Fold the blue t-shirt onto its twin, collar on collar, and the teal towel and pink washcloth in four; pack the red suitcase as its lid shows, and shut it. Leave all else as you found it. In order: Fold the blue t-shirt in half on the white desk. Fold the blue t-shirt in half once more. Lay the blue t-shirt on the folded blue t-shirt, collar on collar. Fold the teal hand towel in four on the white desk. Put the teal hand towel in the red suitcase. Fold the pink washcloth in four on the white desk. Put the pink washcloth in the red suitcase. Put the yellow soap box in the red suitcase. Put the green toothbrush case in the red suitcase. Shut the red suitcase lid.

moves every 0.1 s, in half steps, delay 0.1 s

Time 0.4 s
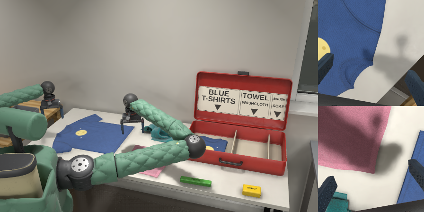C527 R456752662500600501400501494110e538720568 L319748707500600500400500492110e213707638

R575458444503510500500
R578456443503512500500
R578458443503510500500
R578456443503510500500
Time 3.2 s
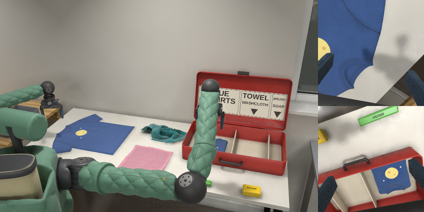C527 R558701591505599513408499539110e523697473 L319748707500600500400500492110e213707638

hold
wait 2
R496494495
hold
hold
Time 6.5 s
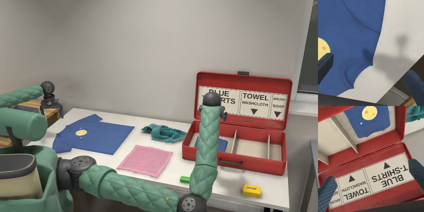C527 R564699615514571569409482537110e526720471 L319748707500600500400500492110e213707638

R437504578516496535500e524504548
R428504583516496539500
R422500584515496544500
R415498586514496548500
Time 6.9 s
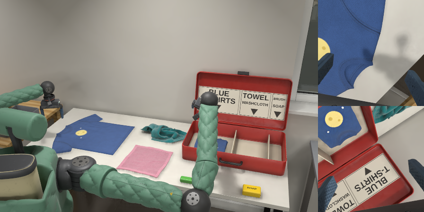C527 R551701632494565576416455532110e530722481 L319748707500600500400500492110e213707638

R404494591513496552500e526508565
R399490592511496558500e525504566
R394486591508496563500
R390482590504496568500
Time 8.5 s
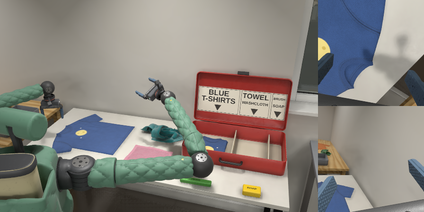C527 R465690705431487571572471564110e541725551 L319748707500600500400500492110e213707638

R418504589442502577500
R428508593442506574500e476490609 Le510506507
R437512598442512571500
R451518598442520567500e467484608
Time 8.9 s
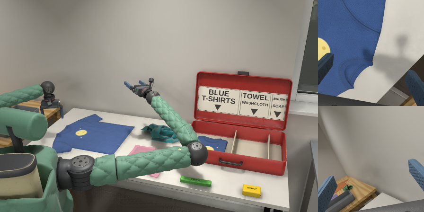C527 R449692725441482579569539560110e536723573 L319748707500600500400500492110e213707638

R460526593441524558500e464488601
R465536586442528551500
R468542576442528544500
R464552561443528540500
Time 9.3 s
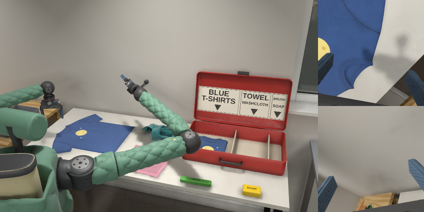C527 R440699744461498592551583523110e529720591 L319748707500600500400500492110e213707638

R461558546442528534500
R456562532442526527500e453488582
R448564519442524524500e452492581
R446566505443522520500
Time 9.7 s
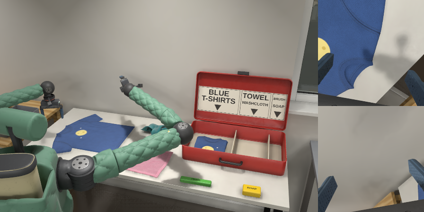C527 R432712754475529592529593479110e521717606 L319748707500600500400500492110e213707638

R445564494444522515500
R449560482444520511500
R448552473447518508500
R451542466450514503500
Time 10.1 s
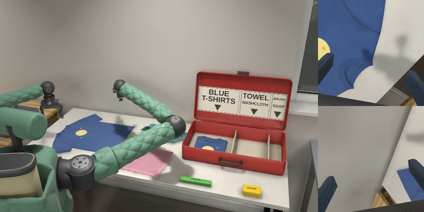C527 R421726753483562577513579440110e513713618 L319748707500600500400500492110e213707638

R453536460452512501500e452498557
R455530456454510498500
R459526454457508498500
R462516454458506496500
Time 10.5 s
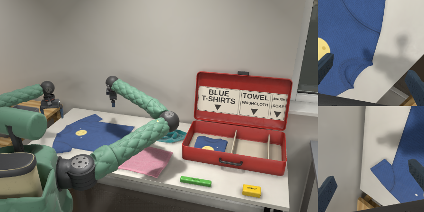C527 R412735745488584554507555416110e505711627 L319748707500600500400500492110e213706638

R463510452462504494500e454496545
R468506453465502494500e456500542
R472504454468502493500e458502539
R474498458472500494500e461500536
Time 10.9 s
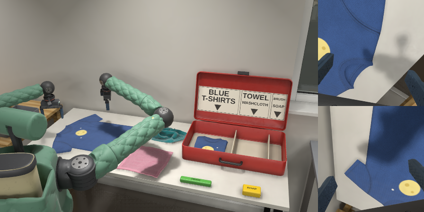C527 R405737735493595529506530405110e498709634 L319748707500600500400500492110e213707638

R476496459475500494500e467504530
R478494463476500495500
R482494467479500494500
R484494471481498496500
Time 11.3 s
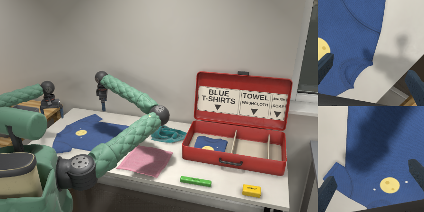C527 R401737728497599512506512401110e493709638 L319747707500600500400500492110e213706638

R486492475485498496500
R490492480488498496500
R492492484492500497500
R493494490494500498500
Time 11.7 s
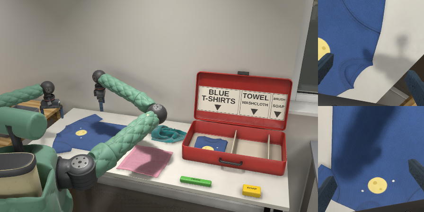C527 R399737723500600502508502400110e491708639 L319748707500600500400500492110e213706638

hold
hold
hold
B501502496
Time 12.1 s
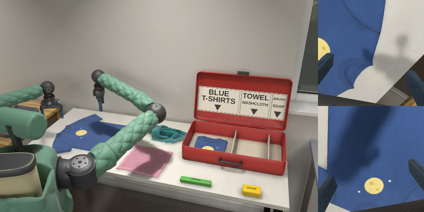C527 R398736723500600500508500400110e490708640 L319748707500600500400500492110e213706638

B502507485
B505514468
B508521453
B511526441
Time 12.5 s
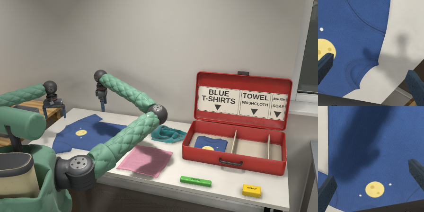C527 R407736720500600500501500400110e495708629 L327747709500600500400500498110e219706651

B512529433
B513531428
B513530429
B511528434
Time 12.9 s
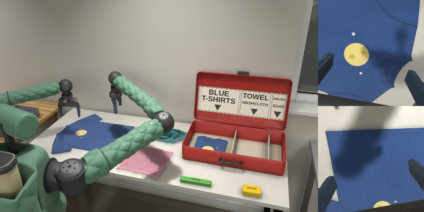C527 R433736709500600500482500402110e502708603 L353748714500600500402500517110e236706678

B509524444
B507517459
B505510475
hold
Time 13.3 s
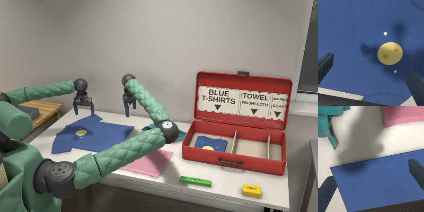C527 R452736698500600500468500405110e505708585 L372747714500600500405500531110e250706693

hold
hold
hold
hold
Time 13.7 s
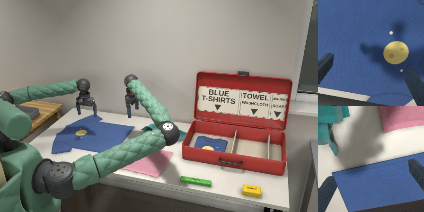C527 R453736697500600500468500405110e505708585 L374747714500600500405500532110e250706693

hold
R495502504500500500460 L491502506500508500460
R492508507500500500460 L482504514500516500460
R489516514500500500460 L472510527500524500460
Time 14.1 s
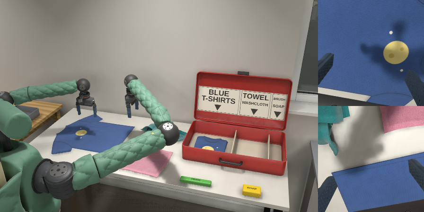C527 R452737698500600500468500405110e504708586 L373748715500600500407500536092e249707693

R486522519 L468514533500532500460
R486526522500500500460 L465516536500536500478
R486526522500500500470 L465516536500536500500
R486524522 L462516537500534500500
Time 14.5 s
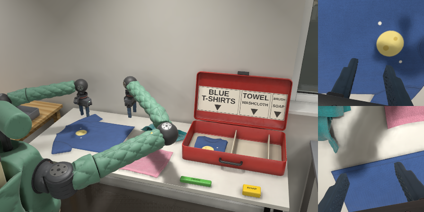C527 R450742702500600499468499405063e502710590 L367751722500600500417500556040e244711692

R484524521 L464516535501534498500e486518499
R484524521 L462516537501536498500e484516498
R484524521 L464514535500536500500e488516499
R486526522 L465516536500536500500
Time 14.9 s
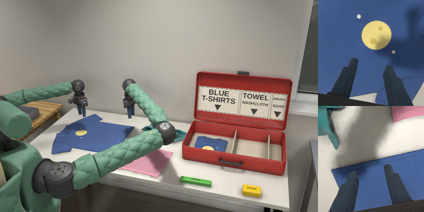C527 R448748707500600500468499405040e500713594 L359755730500600500434500575040e239713691

R486526522 L465514536500536500500
R486526522 L464516538500536500500
R486524522 L464516538500534500500
R486524522e479512532 L464516535500536500500
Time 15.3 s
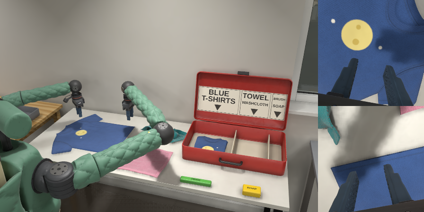C527 R445754712500600499468499405040e497715598 L352759738500600499455500589040e235716691

R487526520 L465516534500536500500
R487524520 L465514536501536498500
R487526520 L466516535501534498500e496510499
R487524520 L466516535502534501500e502510501
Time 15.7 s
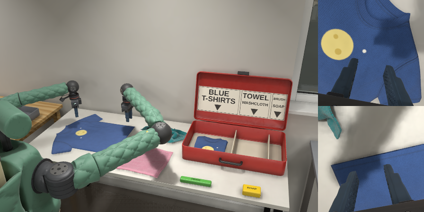C527 R442760717500600499468499405040e495717603 L345763746500600499480501598040e231718690

R487522520 L468514533502536501500e502516501
R488522519501498498500 L470514530500536500500e503520502
R490526517 L470518530500536500500e506516502
R490532517 L473524530500532500500
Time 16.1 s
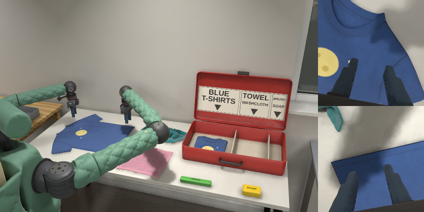C527 R440765721500600500469500405040e492719606 L339767753500600499505501600040e229720689

R489544514e481530526 L474536528500526500500
R490554513502500501500e483528522 L480552523500522500500e508530503
R494572505e488538516 L487570510503522500500
R497574500 L492574504502518501500
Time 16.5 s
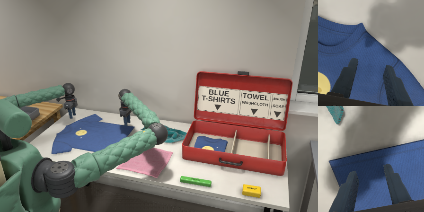C527 R438776724500600500469500405040e490725609 L334776759500600499524501597040e228725689

R499548502 L496544505500512500500
R498524499 L498522499500506500500
hold
hold
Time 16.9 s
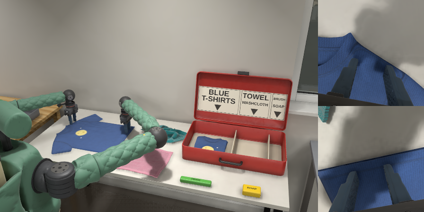C527 R437786725500600500469500405040e490728609 L333786760500600499532501595040e227728689

L501496498
hold
hold
hold
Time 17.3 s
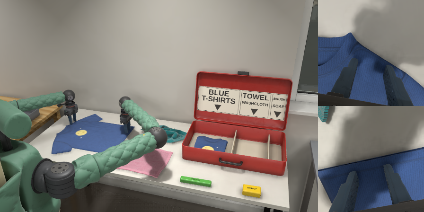C527 R438786725500600500469500405040e490728609 L333786760500600500531500595040e227728689

hold
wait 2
R502496497
R505496496 L502494497
hold
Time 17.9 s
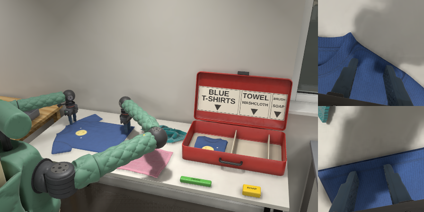C527 R438785725500600500469500405040e490728609 L333786759500600500531500595040e228728689

L501494496
R500498497
hold
hold
R500500497 L501498498
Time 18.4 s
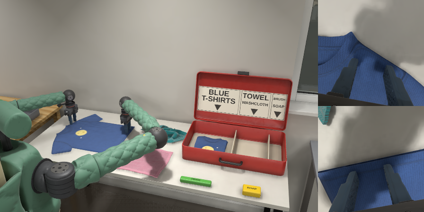C527 R438786725500600500469500405040e490728608 L333785759500600500531500595040e227728689

R500502497 L501502498
R501504498 L501504498
R501504498 L500504497
R500506497 L500504497
